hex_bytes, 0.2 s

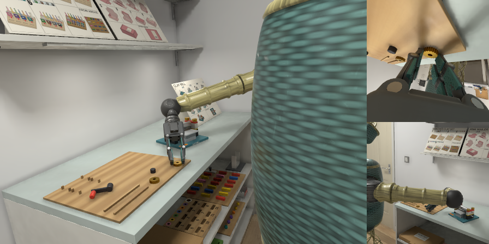R -49 357 875, 8 71 -70, 99 1 12, 30. Base. Camera 395, -2 24 97, 100 7 0

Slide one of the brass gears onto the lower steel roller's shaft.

8077F97FE800800800FFF800800800
